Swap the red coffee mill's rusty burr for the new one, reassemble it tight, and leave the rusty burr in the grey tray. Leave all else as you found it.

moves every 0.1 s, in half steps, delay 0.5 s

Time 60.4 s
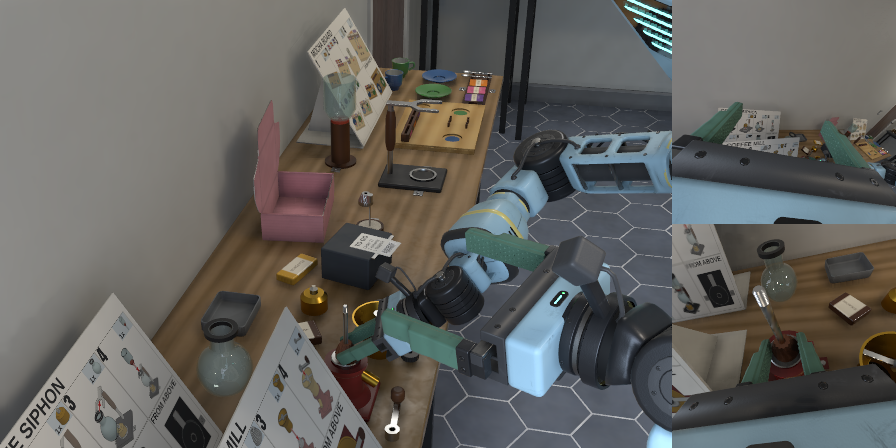C529 R500718535419558511513500599035e591659585 L518595402424507565563484576110e572663341

hold
R500482500e495482503
R499460502e495472509
R498440501
R498432501
R499426502
R499426502
R498426501
R501430502500502500500
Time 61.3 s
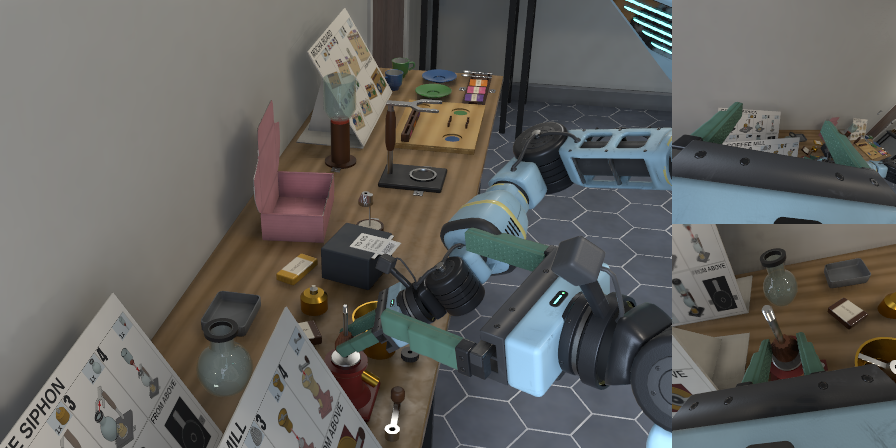C529 R500713535419558511513500599035e590656586 L518595401424507565563484576110e572663341

R515444512500508500500
R530466527500512500500
R536498551500518500500
R530526572499524502500
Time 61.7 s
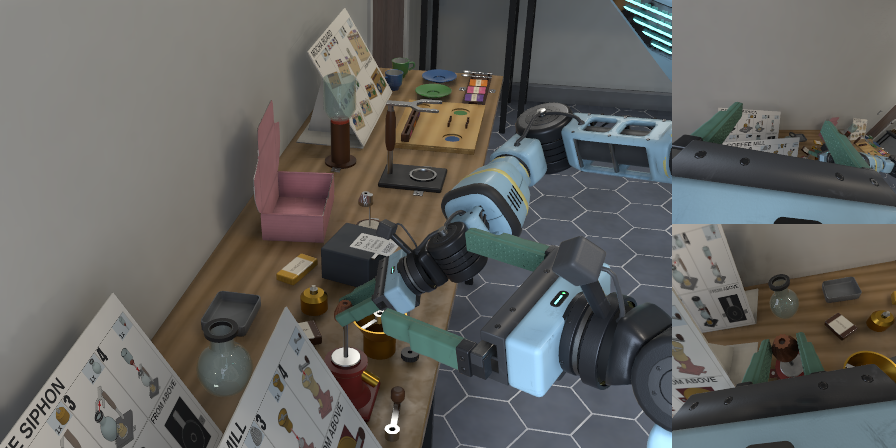C529 R500695535419558511513500599035e590646589 L518595401424507565563484576110e572663341

R507552581501526502500e520518512
R481566578502526501500
R465572567502526501500
R461576560500526500500
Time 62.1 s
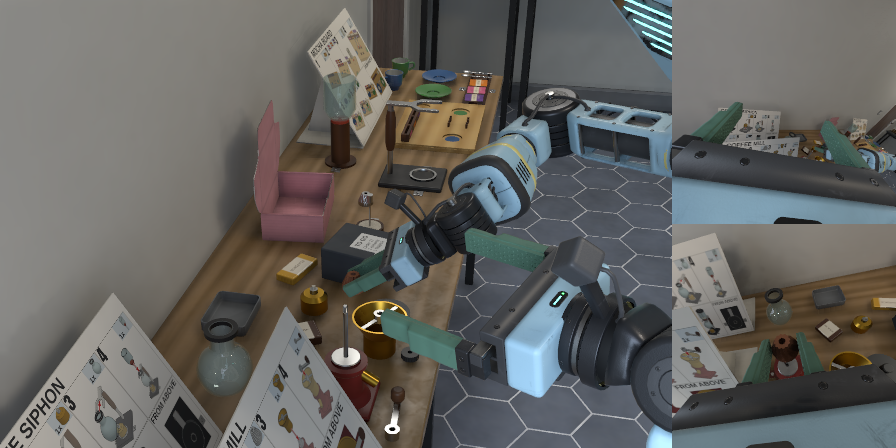C529 R506687541420558518522500597035e594643593 L518595401424507565563484576110e572663341

R460578555500526500500
R462576554501526502500
R471566546501522502500
R480548534500516500500
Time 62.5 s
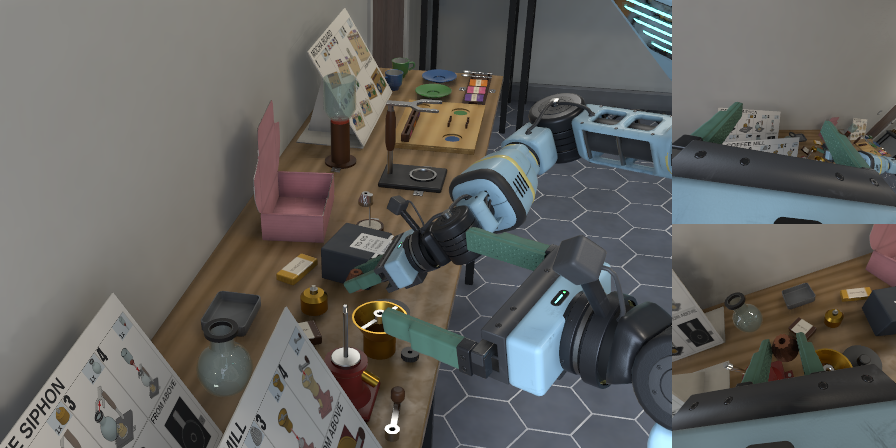C529 R503701558425557534541500591035e596648593 L518595402424507565563484576110e572663341

R491524518500508500500
R498508506
hold
hold
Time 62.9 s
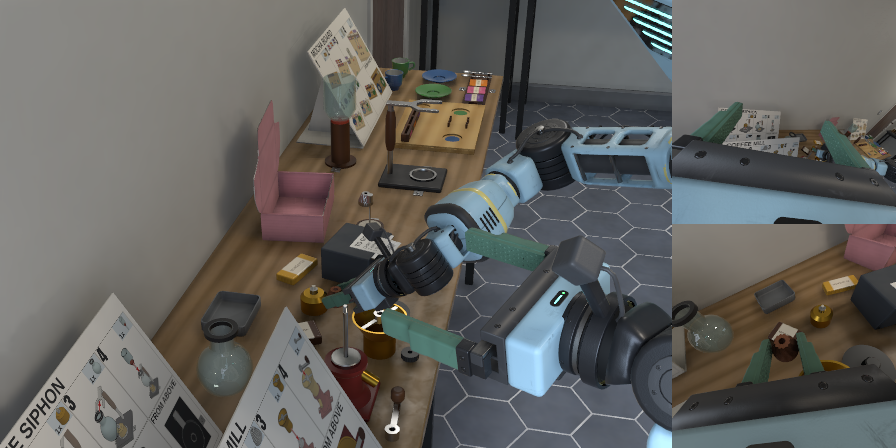C529 R495717570432556548558500582035e590657586 L518595402424507565563484576110e572663341

B501500500
B507498500
B519496500
B533493500
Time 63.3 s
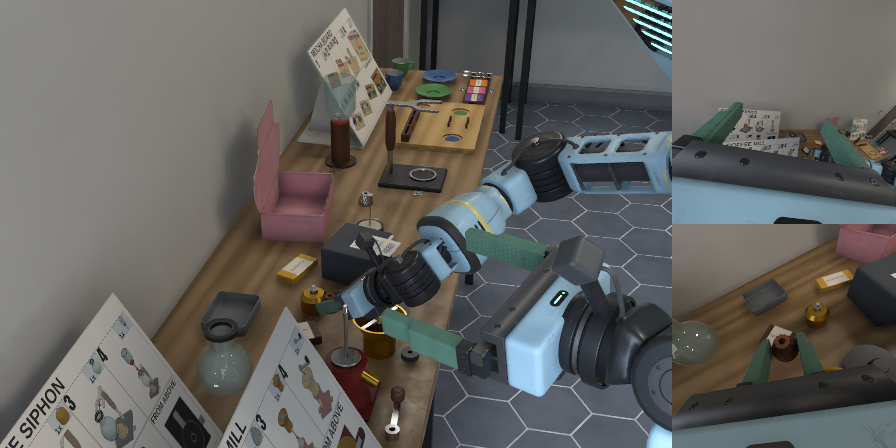C529 R494720573434556550561500579035e589659584 L519595402424507565563484576110e572663341

B545491499
B554489499
B558488499
B558487499
B555488499
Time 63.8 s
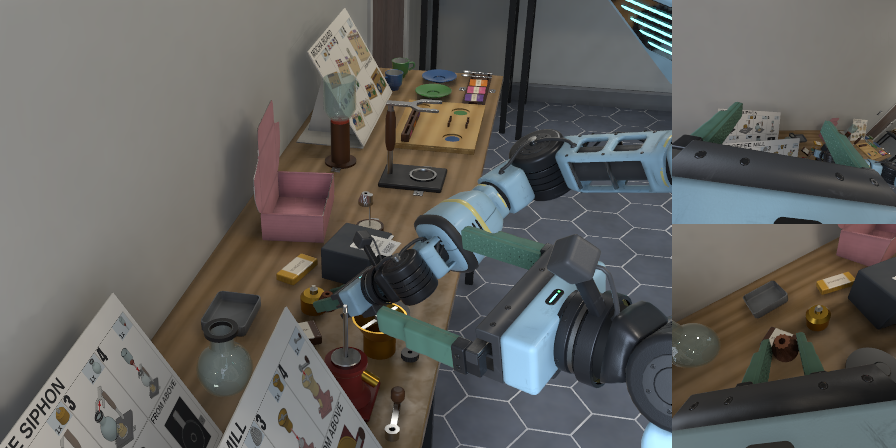C529 R491719574434556550561500580035e586659586 L517594402424506565563484576110e569663343

B549490500
B539492500
B527494500
B513497500
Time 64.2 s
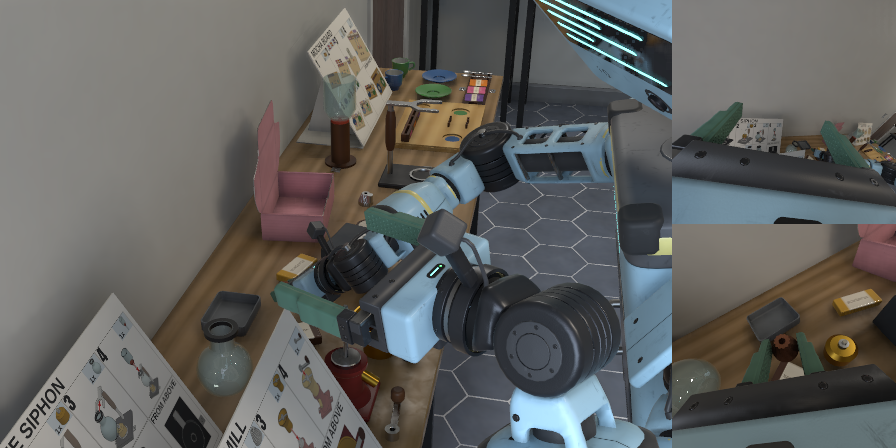C529 R467720586434556550561500579035e560659599 L491595415424507565564484575110e542663355

hold
hold
hold
hold
